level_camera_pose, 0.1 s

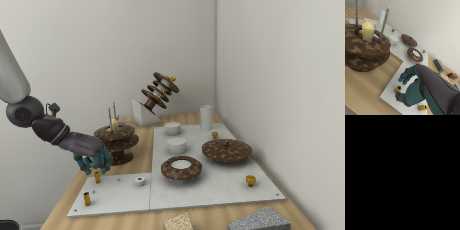R -237 324 592, 4 99 15, 98 -6 18, 26, tips 15 26 124, 24 67 125, 6 68 125, -10 40 66, -22 39 60. Base. Camera 1197, -1 28 96, 100 5 0
R441581398504599515598494518026t500500500i500500500m500500500r500500500l500500500 B500500500

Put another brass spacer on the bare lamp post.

R441585398504599515598494518018t500504500i500495500m500495500
